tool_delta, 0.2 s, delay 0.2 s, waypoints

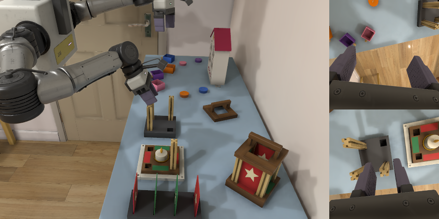R -39 449 752, 50 87 -2, -4 0 -100, 34. L 6 294 1062, 5 99 -14, -40 -10 -91, 94. Base. Camera 617, 1 55 83, 100 -1 0

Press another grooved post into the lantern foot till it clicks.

R495495505501499500500 L500500500 B500500500
